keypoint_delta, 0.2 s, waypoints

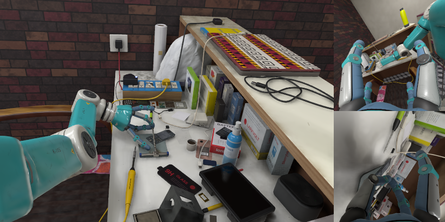R -22 487 722, 91 40 14, 42 -84 -33, 0, tips 0 -3 120, 75 0 122, 0 7 123, -80 0 120. L -567 181 389, 97 7 22, 23 -31 -92, 126, tips 0 73 123, 73 0 123, 0 -73 123, -73 0 123. Camera 528, 3 51 86, 100 -7 0

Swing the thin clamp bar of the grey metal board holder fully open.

R503517494497499517498502512t500521483i500500500m500467467r505500502 L502501503500500501500500501
